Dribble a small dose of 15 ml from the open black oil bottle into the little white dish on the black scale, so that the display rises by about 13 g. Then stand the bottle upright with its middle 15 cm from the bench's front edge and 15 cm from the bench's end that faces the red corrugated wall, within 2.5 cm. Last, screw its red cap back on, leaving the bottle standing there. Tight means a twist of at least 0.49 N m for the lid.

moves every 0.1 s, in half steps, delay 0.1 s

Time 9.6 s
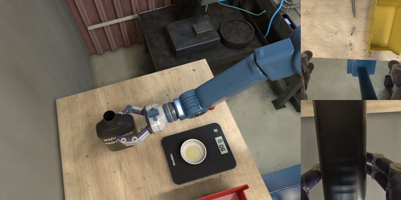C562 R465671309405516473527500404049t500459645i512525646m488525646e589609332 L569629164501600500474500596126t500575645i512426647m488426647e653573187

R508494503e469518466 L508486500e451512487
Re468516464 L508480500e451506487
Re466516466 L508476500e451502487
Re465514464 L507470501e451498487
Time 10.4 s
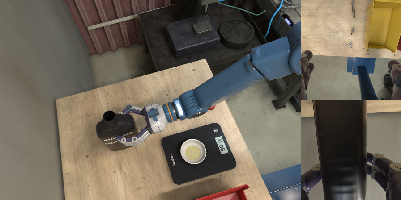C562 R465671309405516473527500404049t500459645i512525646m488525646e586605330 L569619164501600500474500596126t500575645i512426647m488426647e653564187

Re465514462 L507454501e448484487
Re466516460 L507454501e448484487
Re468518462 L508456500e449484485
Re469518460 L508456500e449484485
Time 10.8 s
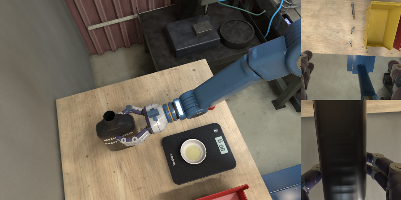C562 R465671309405516473527500404049t500459645i512525646m488525646e583602328 L569610164501600500474500596126t500575645i512426647m488426647e653555187

R510492504e471520462 L508458500e449484485
Re473522464 L508460500e448488487
Re476526464 L508464500e448494487
Re478526466 L508468500e446498485
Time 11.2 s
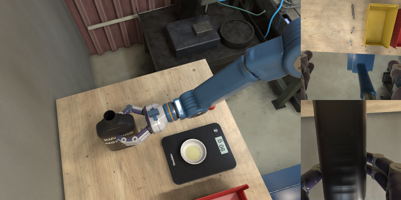C562 R466671309405516473527500404049t500459645i512525646m488525646e580599326 L569601164501600500474500596126t500575645i512426647m488426647e653546187

Re481528466 L508476500e446504485
L508478500e446510485
R508490503 L508484500e446516485
L507490501
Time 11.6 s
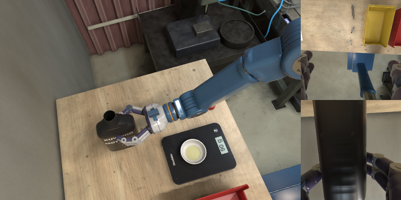C562 R466671309405516473527500404049t500459645i512525646m488525646e579598324 L569597164501600500474500596126t500575645i512426647m488426647e654541187

hold
hold
hold
R514492506506498503500
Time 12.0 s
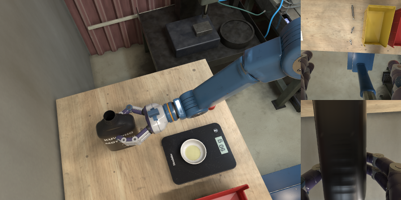C562 R466671309405516473527500404049t500459645i512525646m488525646e578598324 L569596164501600500474500596126t500575645i512426647m488426647e653540187

R523492509511496506500
R534494512518490510500 L510496502
R544496513524486513500
R548496517527484513500
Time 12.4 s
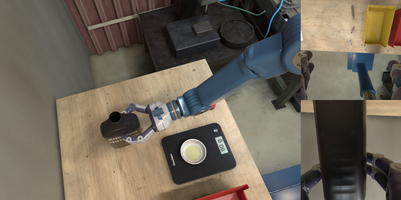C562 R470671310406514470532511406049t500459645i512525646m488525646e579597327 L569596164501600500474500596126t500575645i512426647m488426647e653540187

R551496517528484514500
R554498515530484516500
R554500515530484516500
R555502516530484519500
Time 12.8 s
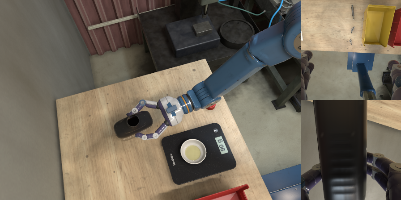C562 R479672312408512461540533414049t500459645i512525646m488525646e583597335 L569596164501600500474500596126t500575645i512426647m488426647e653540187

R556504517530484519500
R558506516531484517500
R556506515531482517500
R558508516530482519500
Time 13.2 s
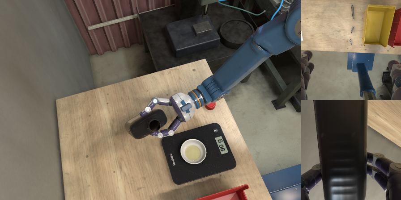C562 R490674314412509453544555429049t500459645i512526646m488525646e587598344 L569596164501600500474500596126t500575645i512426647m488426647e653540187

R559510515530484519500
R556510515530486519500 L508498500
R554510515530486519500
R547512513530488521500
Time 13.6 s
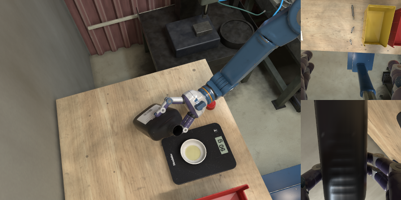C562 R501678316417509444543573447049t500459645i512526646m488525646e592600353 L569596164501600500474500596126t500575645i512426647m488426647e653540187

R537514514528490523500i500473490m500474491
R521520513529494524500
R508524511528498526500
R501522507528500526500
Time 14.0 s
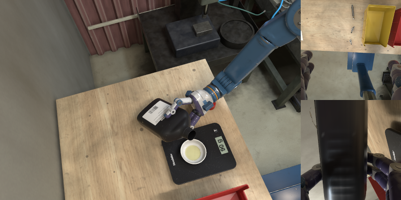C562 R506683318420507441533588466049t500459645i512526646m488525646e593604355 L569596164501600500474500596126t500575645i512426647m488426647e653540187

R500516506527500524500
R501504507521500521500
R504494507517500517500
R506486506514502514500t500533491
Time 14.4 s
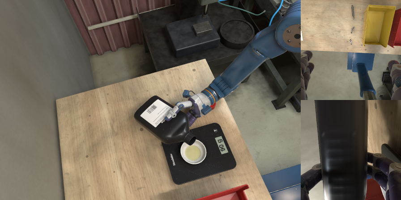C562 R505687319419504441518596481049t500459645i512526646m488525646e588610350 L569596164501600500474500596126t500575645i512426647m488426647e653540187

R507486504511502511500
R507486504508500509500
R506488503
hold
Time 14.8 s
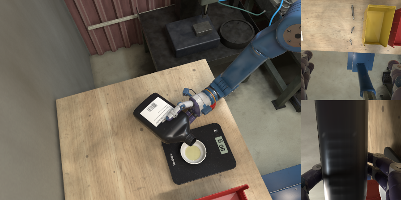C562 R505686319419502441512598487049t500459645i512526646m488526646e588610350 L569596164501600500474500596126t500575645i512426647m488426647e653540187

hold
hold
hold
hold
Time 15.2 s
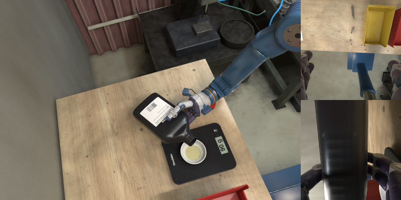C562 R505686319419502441512598487049t500459645i512526646m488526646e589609350 L569596164501600500474500596126t500575645i512426647m488426647e653540187

R506492506
hold
hold
hold
